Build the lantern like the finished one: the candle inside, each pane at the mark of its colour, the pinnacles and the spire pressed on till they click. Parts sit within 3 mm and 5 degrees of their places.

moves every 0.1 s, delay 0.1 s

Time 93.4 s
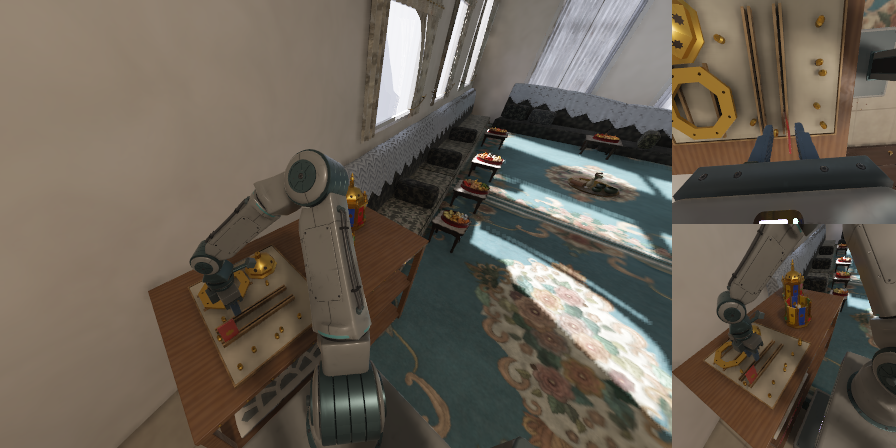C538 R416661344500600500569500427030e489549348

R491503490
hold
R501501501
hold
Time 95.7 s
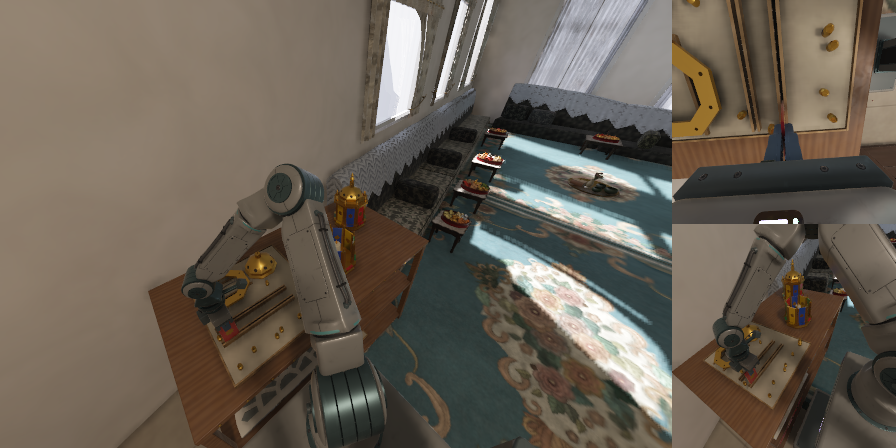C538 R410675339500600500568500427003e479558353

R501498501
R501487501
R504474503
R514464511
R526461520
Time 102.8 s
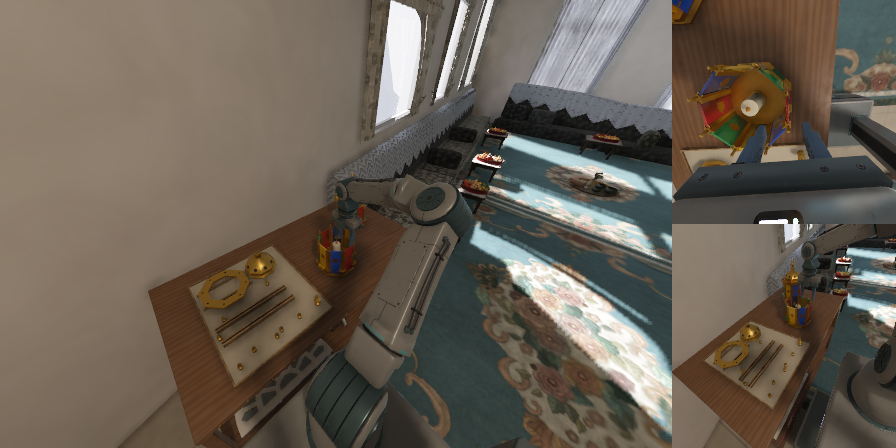C538 R501647414500600500573500432050e550564348

R445511487500487500500
R446518487499487501500
R447520487500487501500
R446520487500487500500
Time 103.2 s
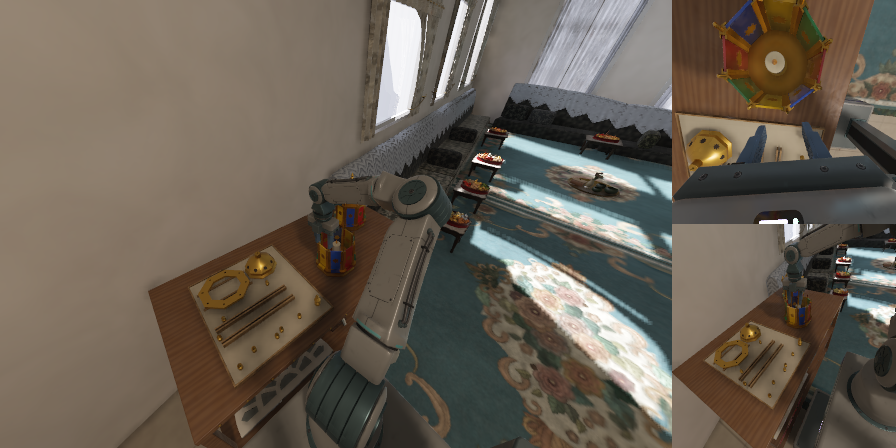C538 R479651408500600500584500446050e541565355

R446520487500487500500
R446519487500487500500
R446519487500487501500
R446519487500487500500
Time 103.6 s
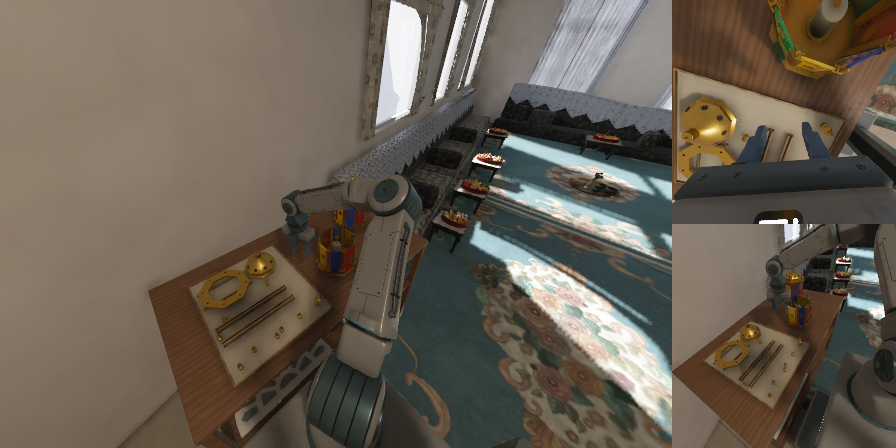C538 R456659402500600500593500463050e528569363

R446520487500487500500
R447520487500487500500
R446520486500487501500
R446519487500487501500
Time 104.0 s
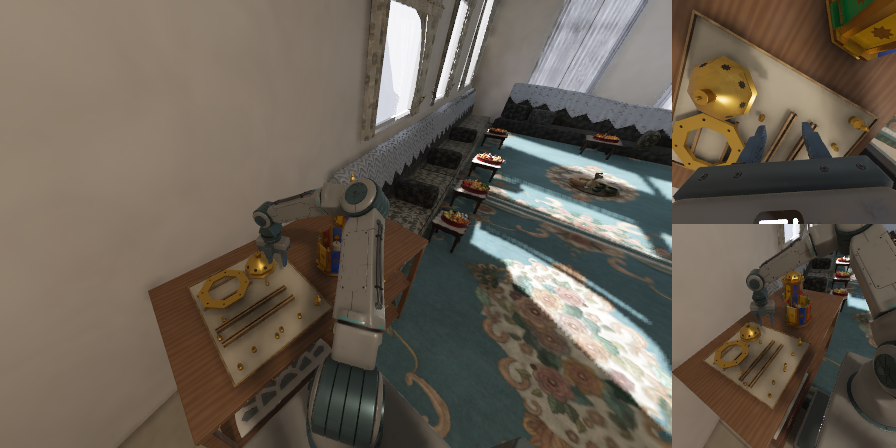C538 R434666396500600500598500480050e511576369

R447520486500488500500
R448519487500491500500
R451518487500495500500
R461514490
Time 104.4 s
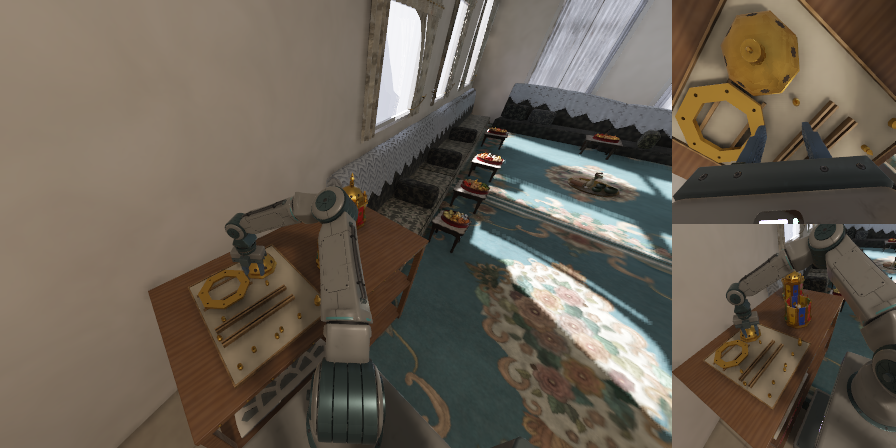C538 R412674390500600500600500495050e493584372

R473510493
R487505498
R496503500
hold
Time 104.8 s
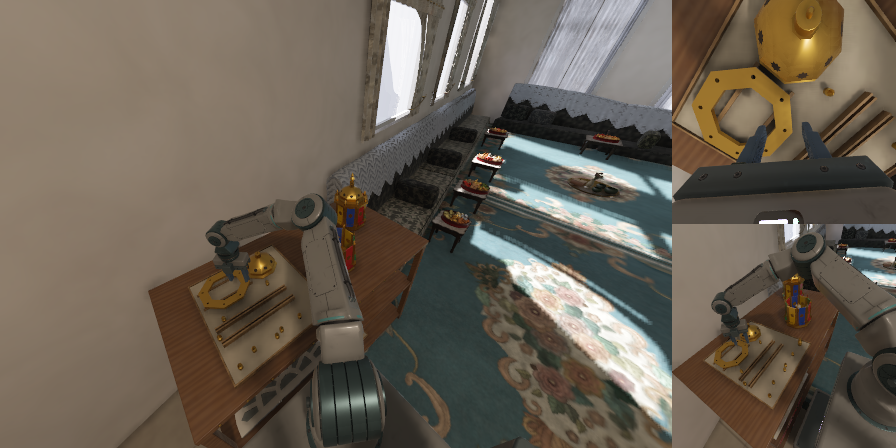C538 R402677387500600500600500496050e486587372

hold
R501511501
R501521501500499500500
R501531501
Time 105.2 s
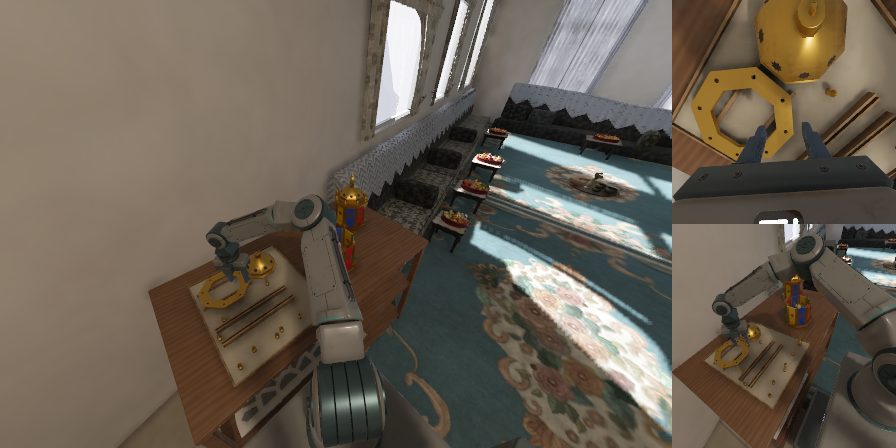C538 R402681387500600500600500496050e485589372

R501533501
R501528501
R500519501
R500509501
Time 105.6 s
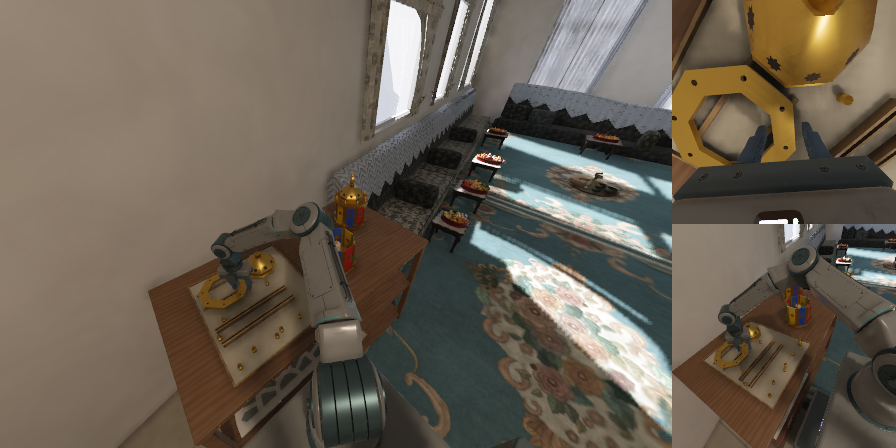C538 R402692388500600500600500496050e483595374

hold
hold
R501501500500500500460
R501501500500500500460
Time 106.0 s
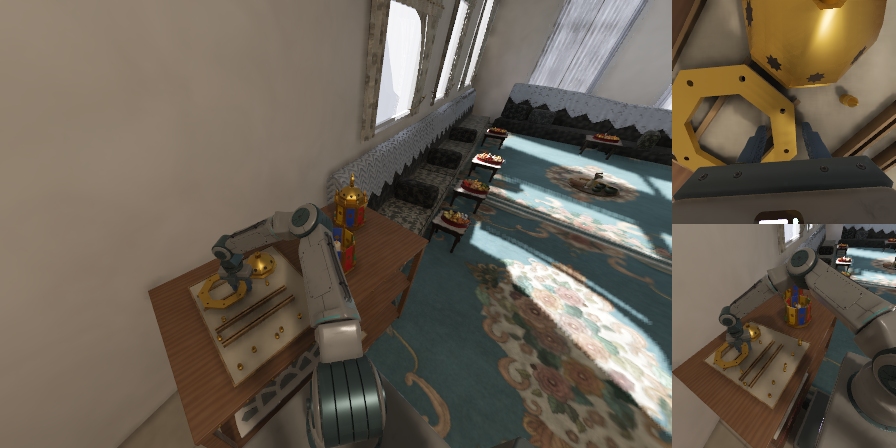C538 R402693387500600500600500496032e483596374

R501501501500500500468
hold
R501499501
R501489501
R501475501
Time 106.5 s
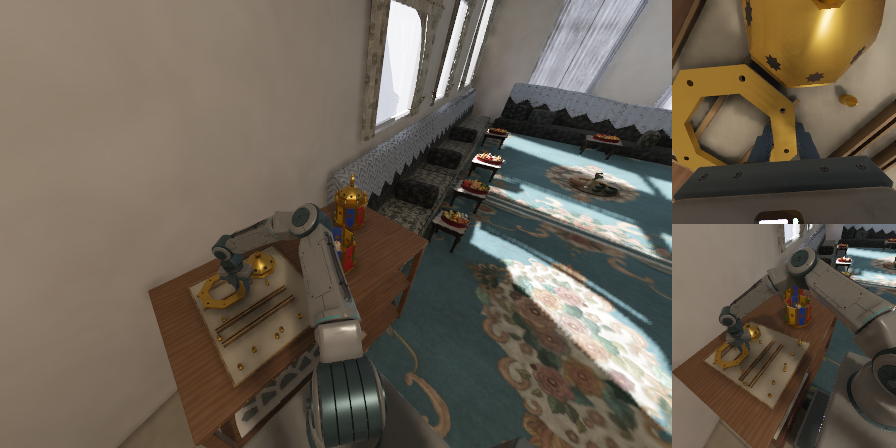C538 R403691387501600500600499496031e483595373

R503458502
R507448503
R511445505
R517447507e512471491
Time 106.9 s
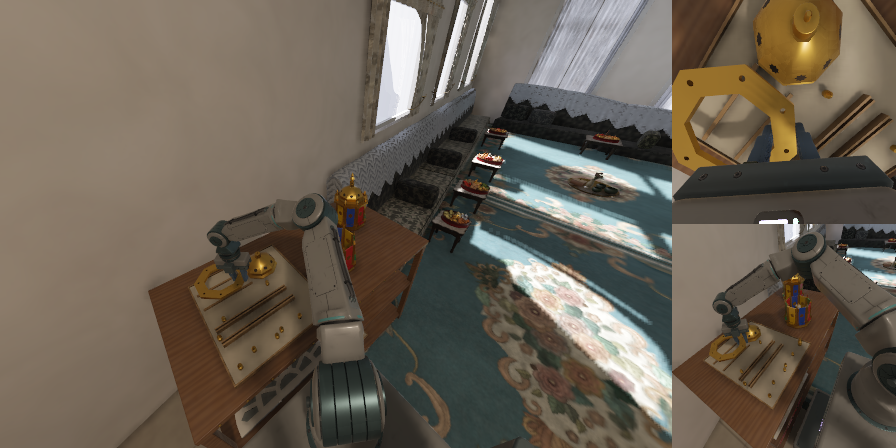C538 R404674388501600500600499497031e487587372

R526453510
R535459514
R544471517
R549482519
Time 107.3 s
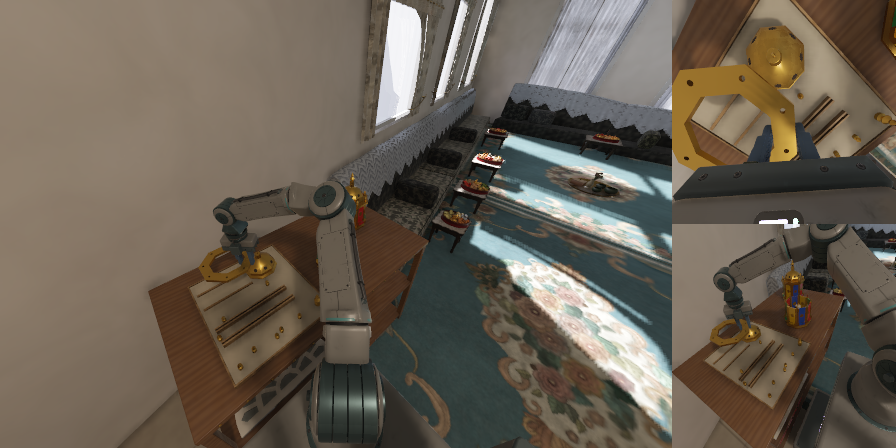C538 R418655393500600500600500497031e502574369

R553492520
R554497520
R554499520
R553499521
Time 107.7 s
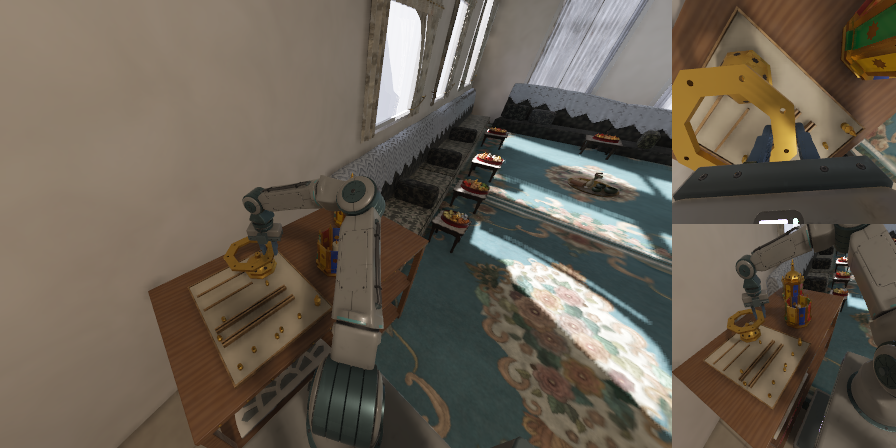C538 R439652401500600500600500497031e519572366

R553499521
R553498520
R554498520
R554498520
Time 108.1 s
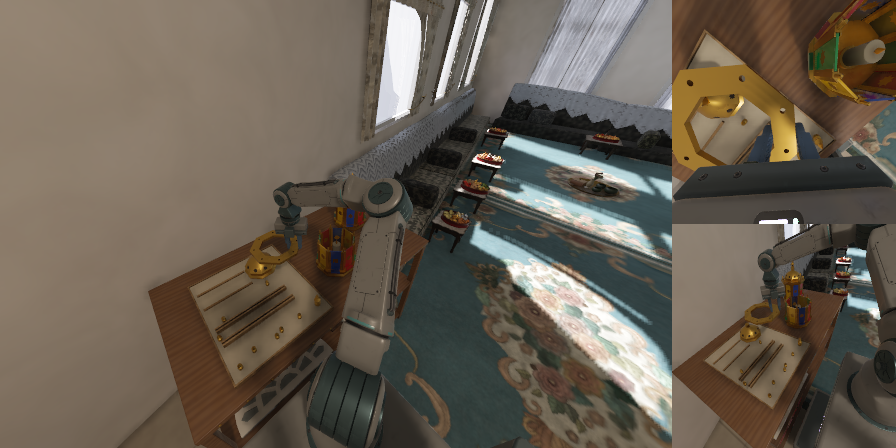C538 R458651408500600500600500497031e530571363

R554499521e525498488
R553499521
R553499521
R554498521
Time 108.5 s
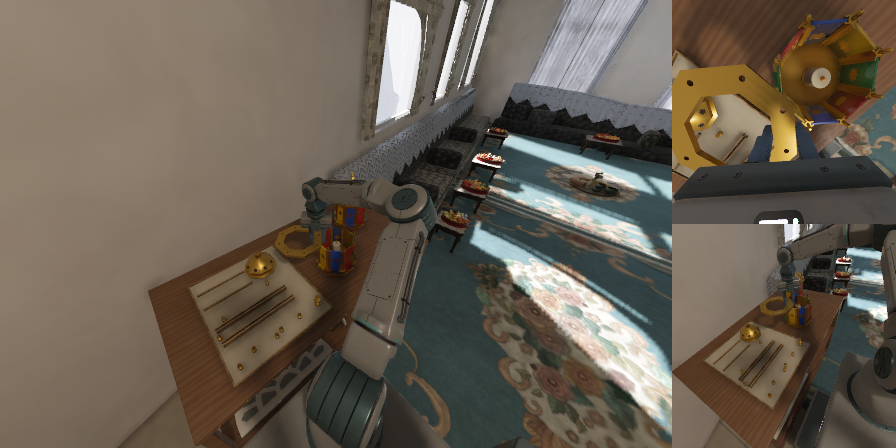C538 R483650417500600500600500497031e545574358

R554498520
R553498521499500501500
R551498520
R547499519
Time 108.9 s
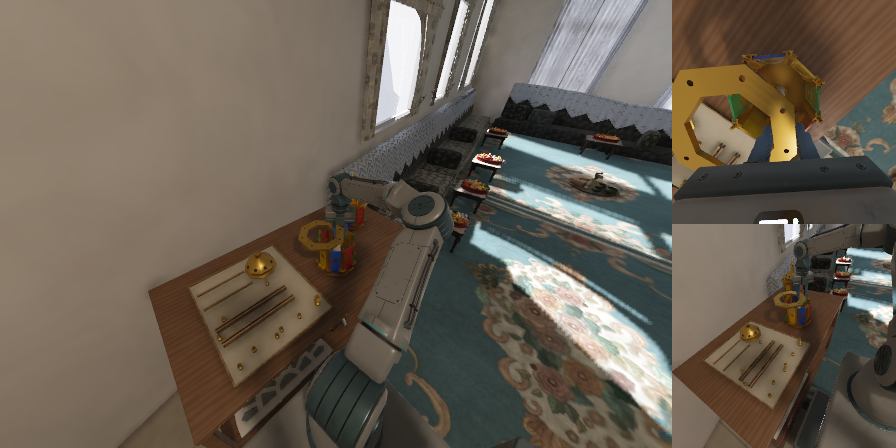C538 R502650424500600499600500497031e552576356

R535501514
R521503510
R509503506
R504501503
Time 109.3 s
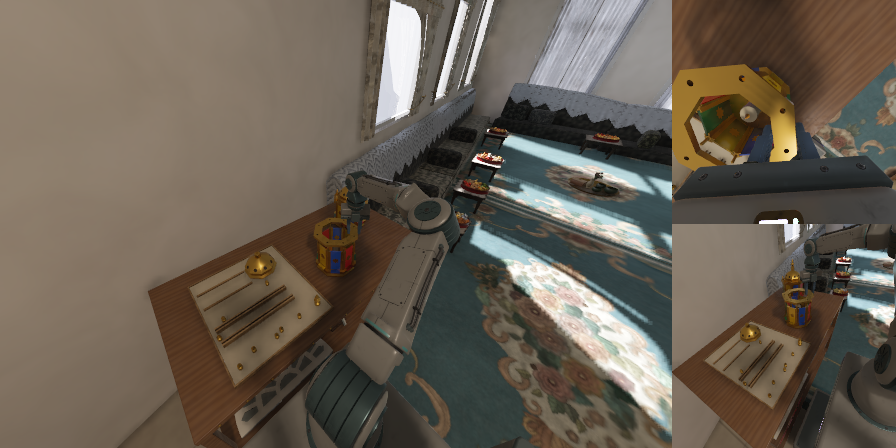C538 R515650429500600499600500497031e556580355

hold
hold
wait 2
R499500502
hold
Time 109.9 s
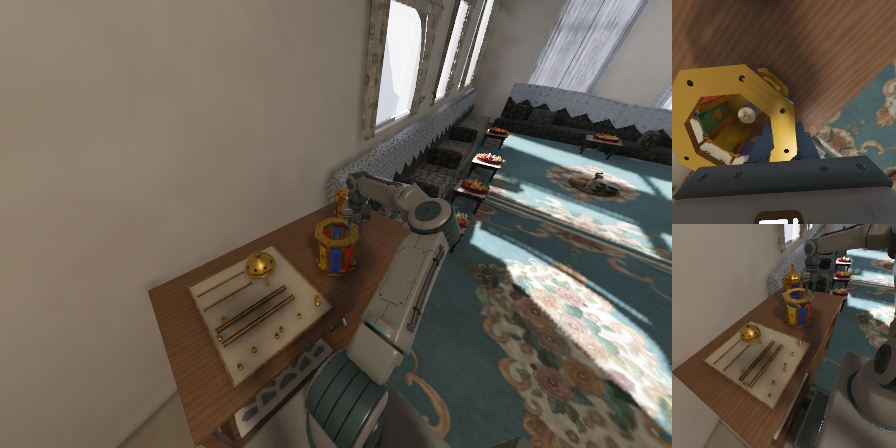C538 R515650429500600499600500497031e556579355

hold
hold
R501507503
R500512503
R500513503
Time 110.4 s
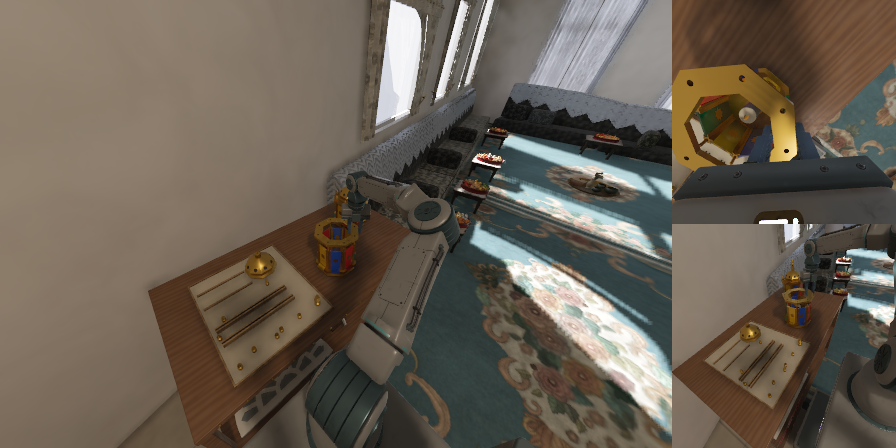C538 R515652430500600499600500497031e556581355

R500510502
R501508502
R501507502
R500505502
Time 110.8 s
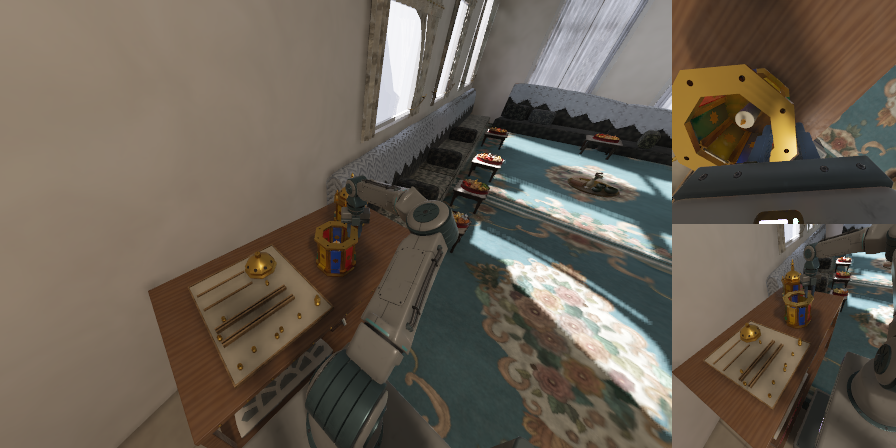C538 R515656430500600499600500497031e556582356

R500502502
hold
hold
R501504502
R500507502
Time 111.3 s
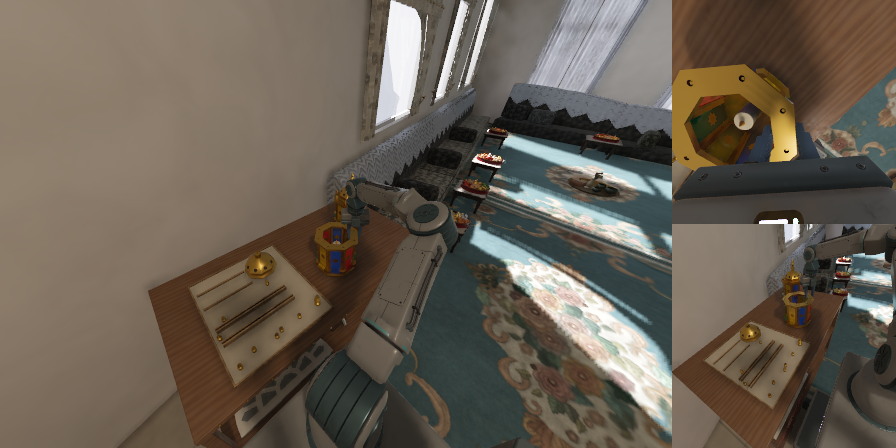C538 R515656430500600499600500497031e556583356

R500508502
R500507502
hold
hold
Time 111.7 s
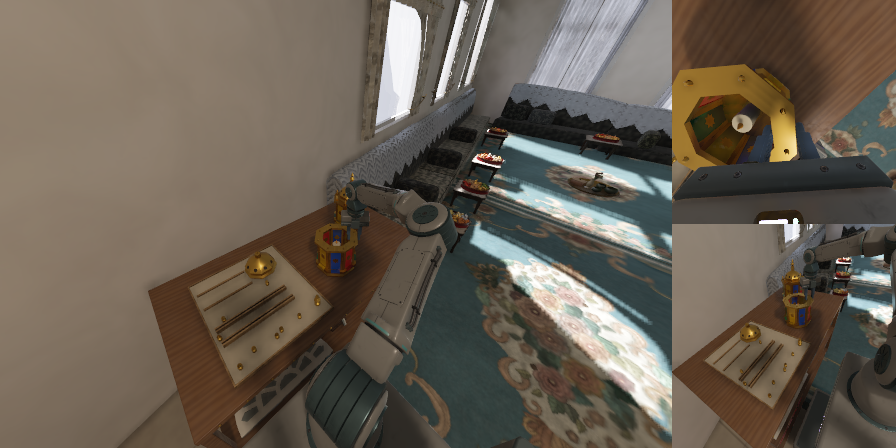C538 R515659430500600499600500497032e556584356

hold
R501502502500500500517
hold
hold
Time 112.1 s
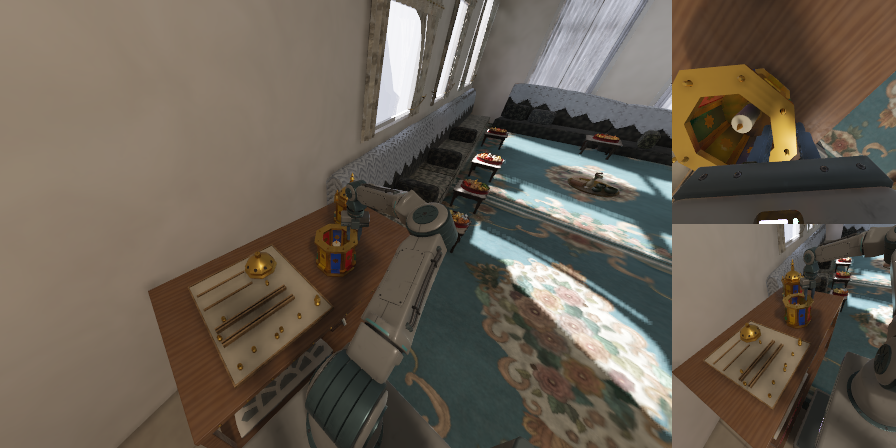C538 R515659430500600500600500497046e556584356

hold
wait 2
R500498501
R500488501
R498477498
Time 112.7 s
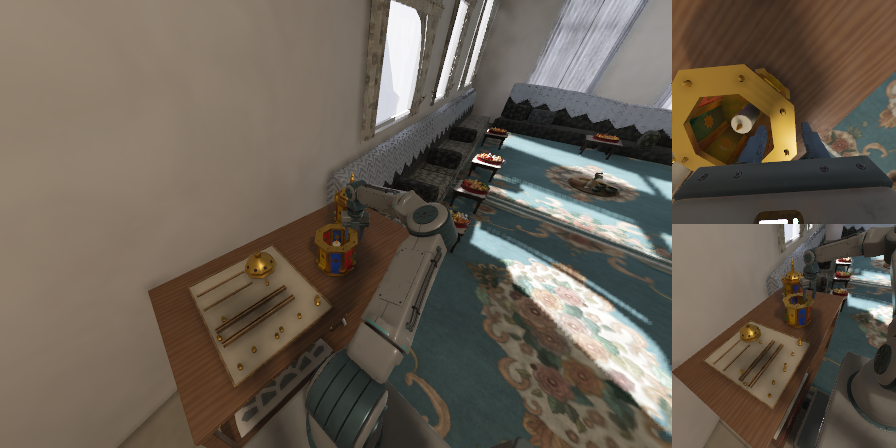C538 R515659430500600500600500497048e556584356

R488474485
R477478471
R470492460e501467478
R468504457e500473481
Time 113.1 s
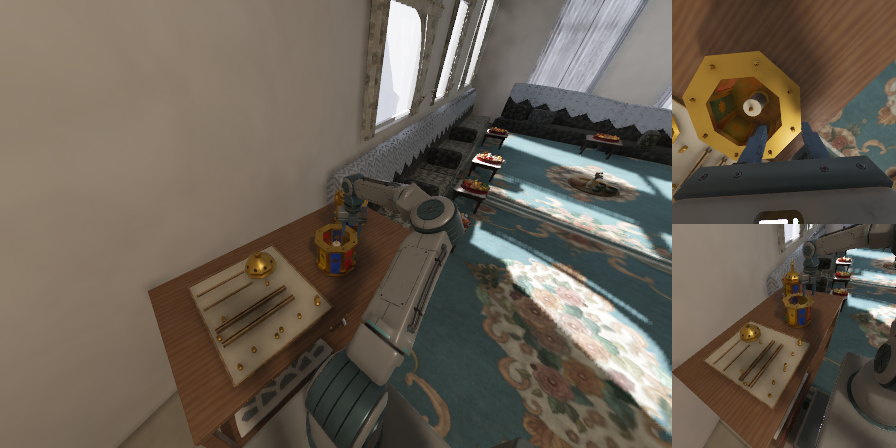C538 R510650423500600500600500497048e556576352

R468513456
R467514456
R466515456
R467515456
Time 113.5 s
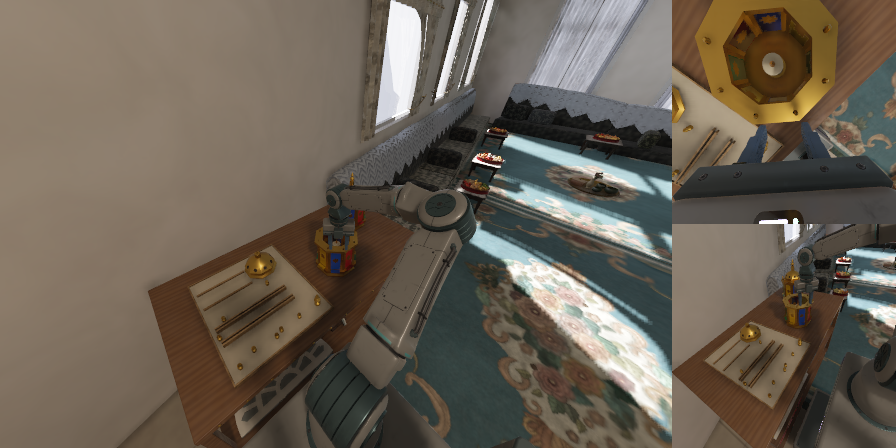C538 R497652405501600500600499497048e557569347

R467515457500500501500
R467516457e480482501
R467517457e477485505
R468520457
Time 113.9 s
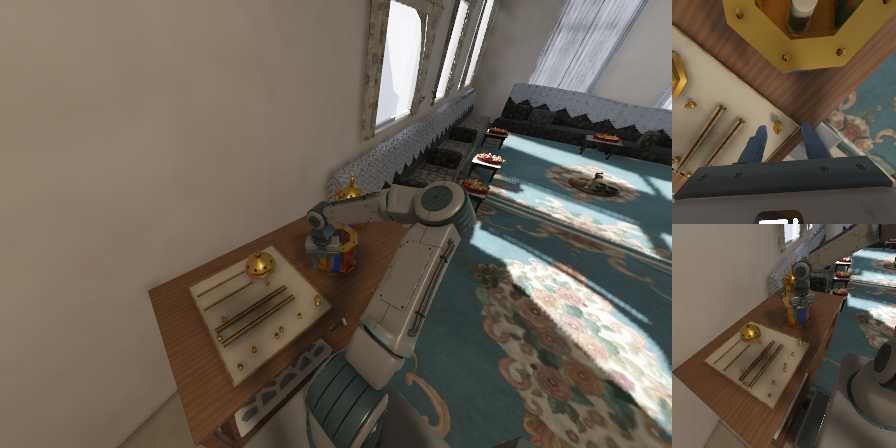C538 R483659387500600500600500497048e553564346

R469523458
R470526460
R473532465
R478536471
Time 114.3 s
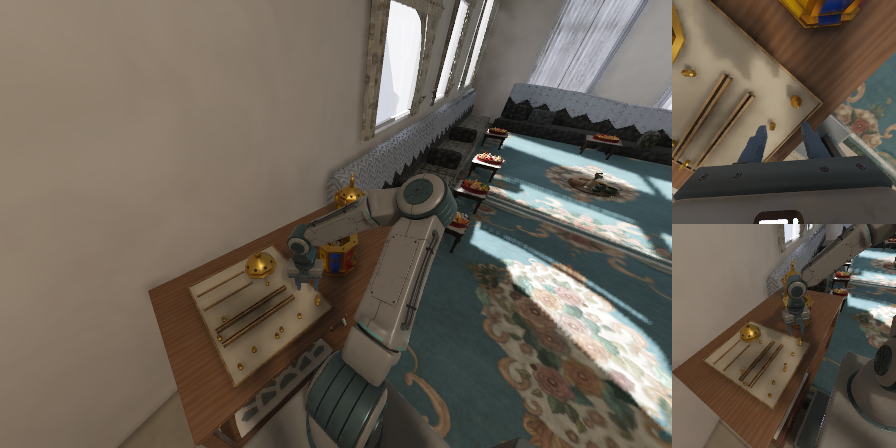C538 R468669367500600500600500497048e541562353

R486532481
R493525491
R498514498
hold
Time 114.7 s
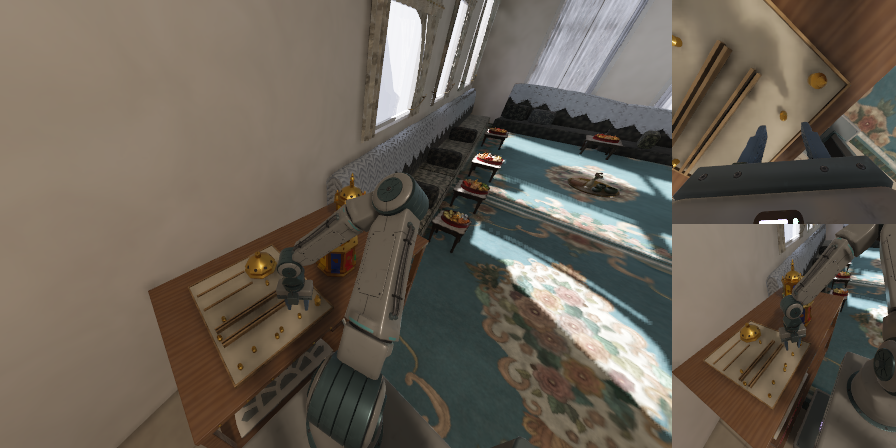C538 R463681359500600500600500497048e534567359

hold
hold
R501501502
hold
R501501502
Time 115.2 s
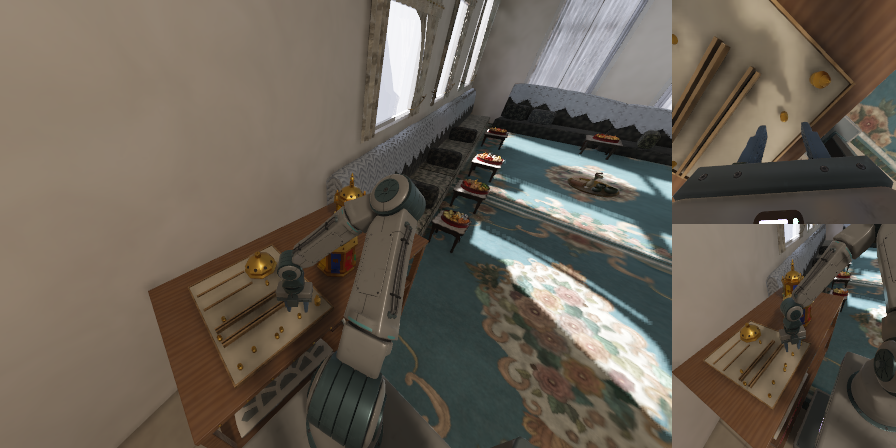C538 R463682359500600500600500497048e534567359

R501501502
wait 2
R501513502500500500482
R502524503
R501527503
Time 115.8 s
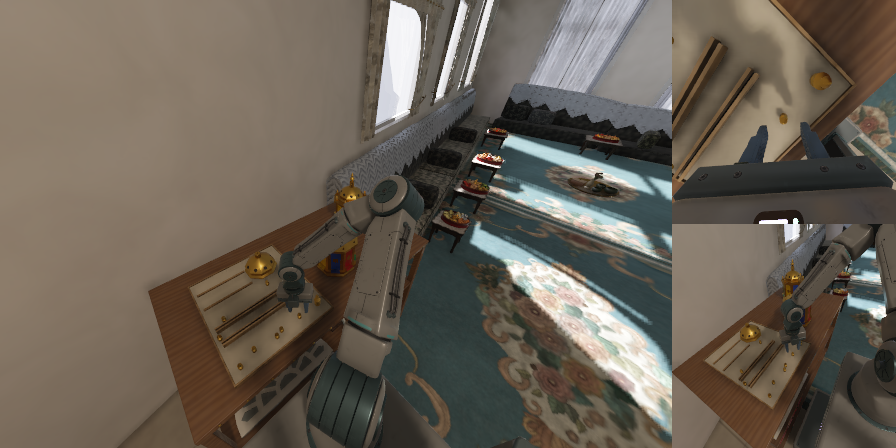C538 R463685360500600500600500496032e534568360

R501521502
R500512501
hold
hold
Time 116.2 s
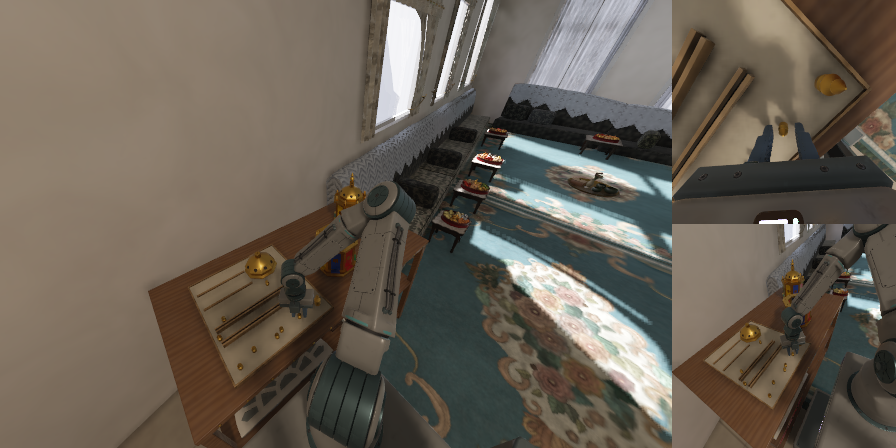C538 R463692360500600500600500496030e531574364

hold
hold
hold
R501501500
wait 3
R500500501499500501470
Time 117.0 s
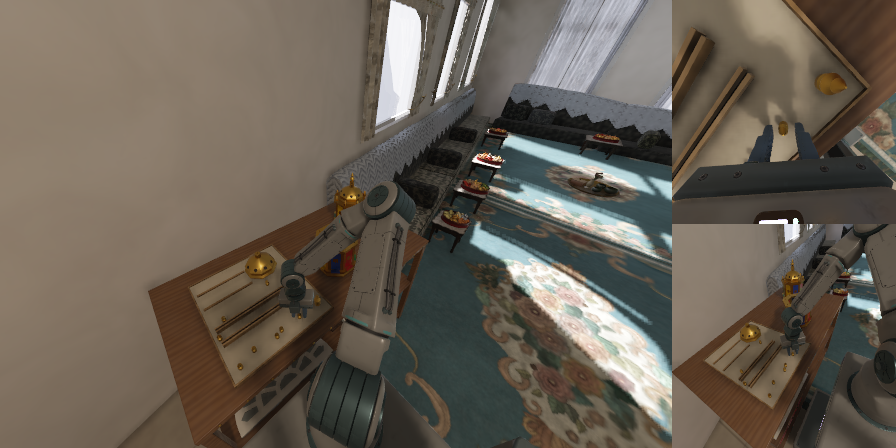C538 R463692360500600500600500497030e531574364

hold
R501501501500500500500
hold
R501494501
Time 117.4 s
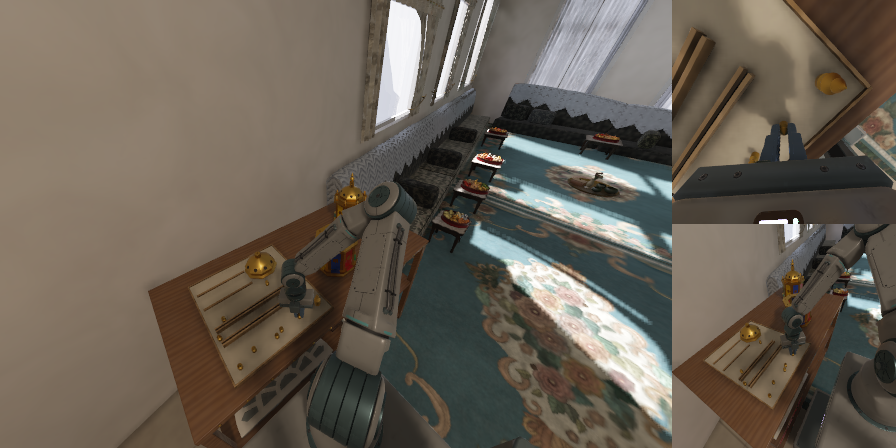C538 R463691360499600500600501496011e532574364

R501481502
R503466505
R506454509
R511450517
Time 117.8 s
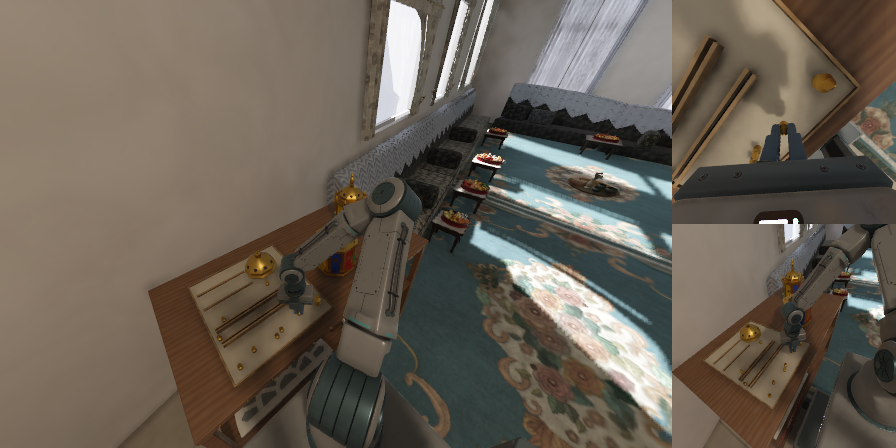C538 R464682361500600500600500497010e536565357

R517452525
R522459533e517484478
R526465539
R528472544
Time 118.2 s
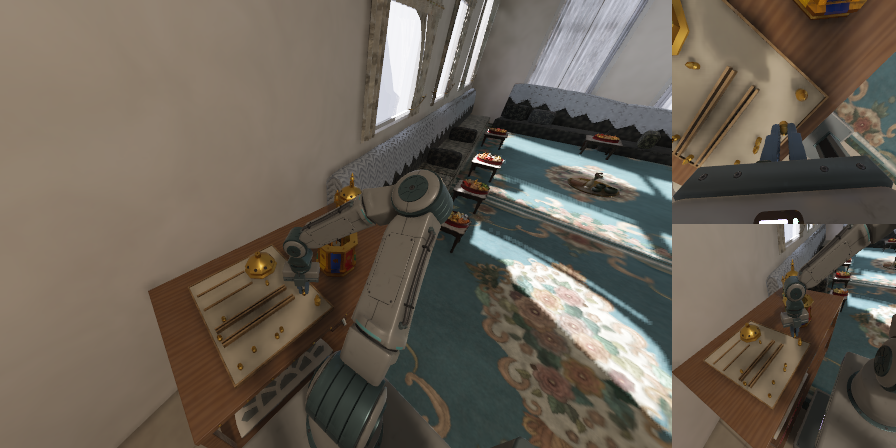C538 R471663371499600500600501497010e548560347

R530477546
R531482547
R532485548e504503499
R533488549e503505502
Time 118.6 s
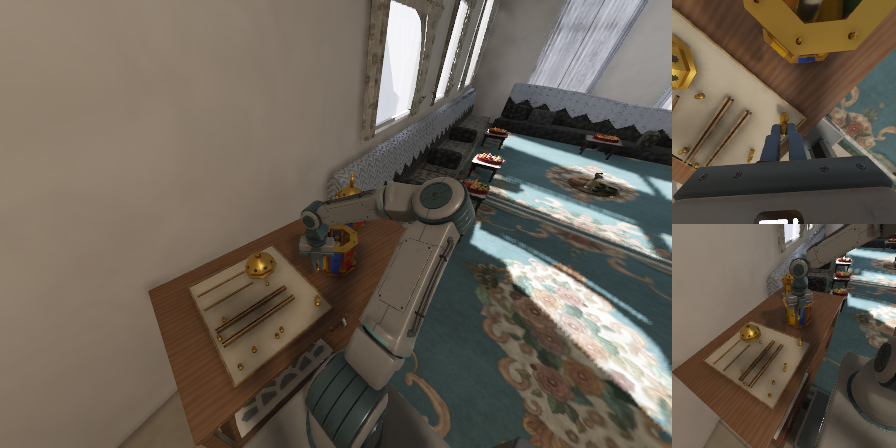C538 R481654387499600500600501497010e553562345

R533489550e500505504
R533490550e497504505
R532491549e495505507
R533491549e494505509
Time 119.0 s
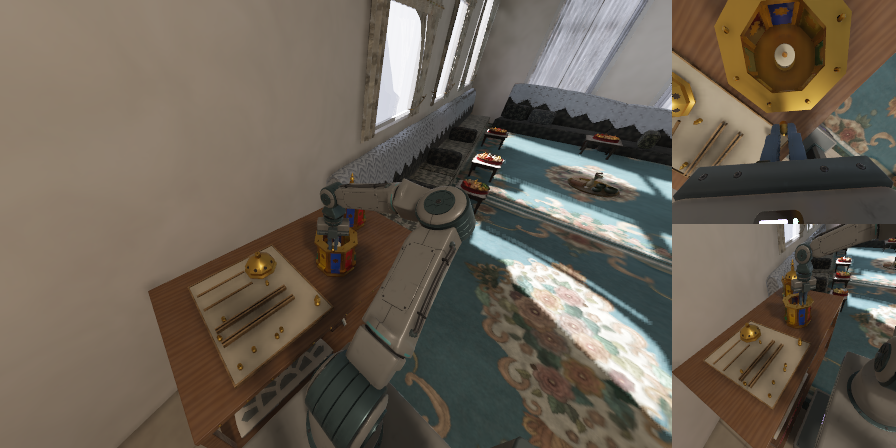C538 R495648407499600500600501497010e556568347

R533491549e492506511
R532493549
R531495547
R525498540
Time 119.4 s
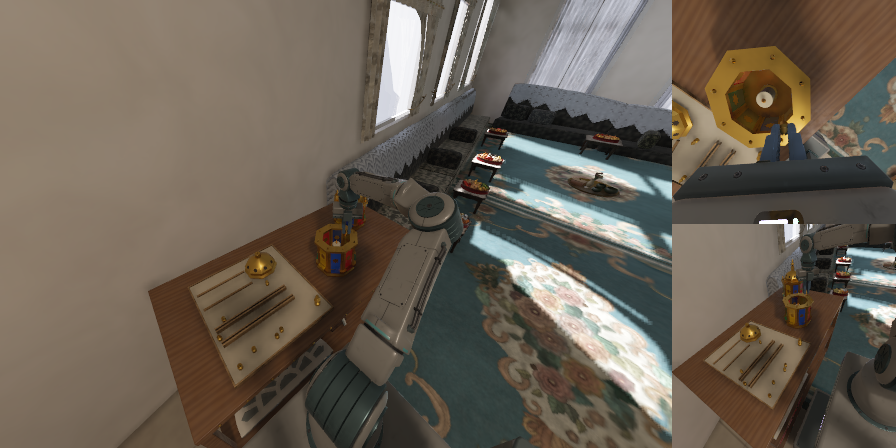C538 R509644428499600499600501497010e553578355

R517503528
R509505516
hold
hold
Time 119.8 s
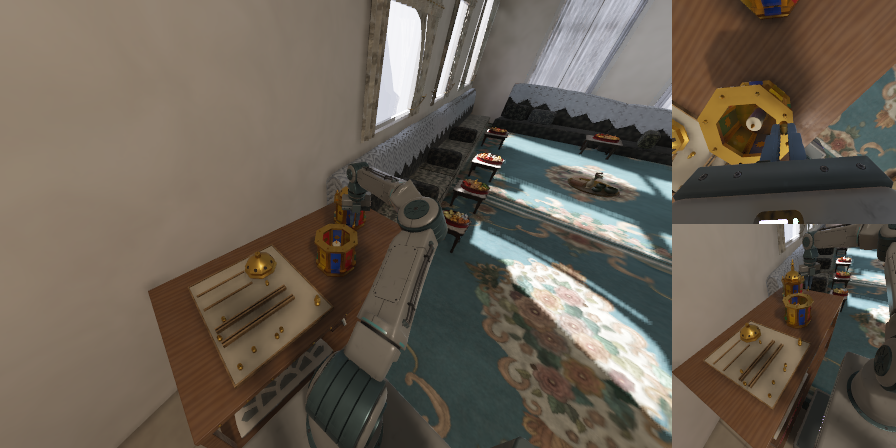C538 R515645437499600500600501497010e551582359

hold
R501501502
hold
R501501503
hold
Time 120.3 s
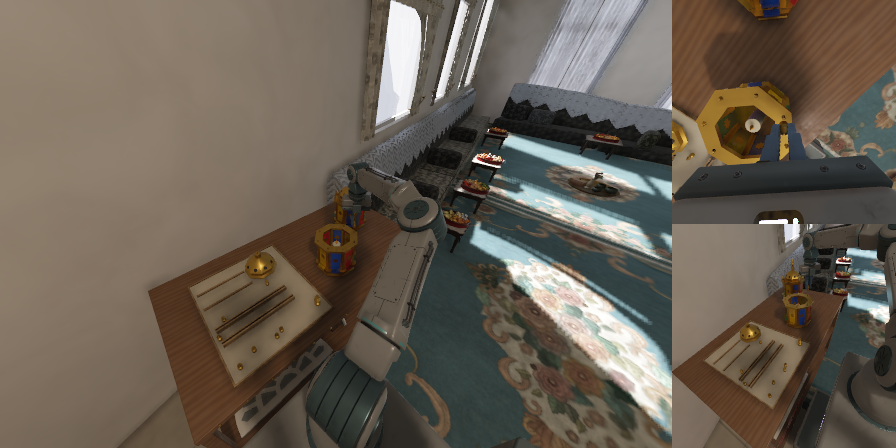C538 R515645438499600500600501497010e551582359

hold
hold
R501507502
R501513502
R501516502
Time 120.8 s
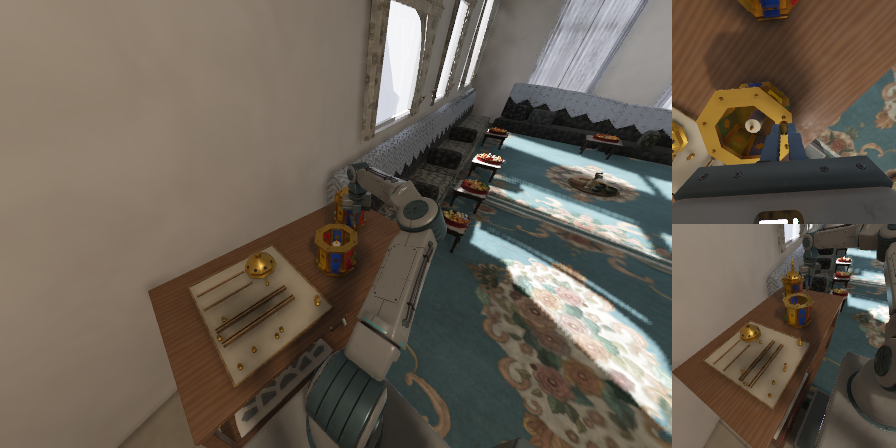C538 R515646438499600500600501497010e551582359

R501514502
R501512502
R501511503
R501510503
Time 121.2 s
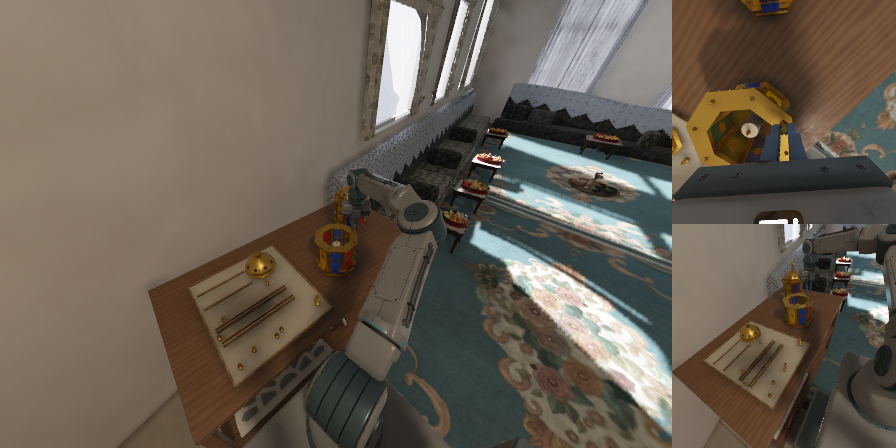C538 R516652438499600500600501497010e552585360

R500511502
R501511502
R501514502
hold
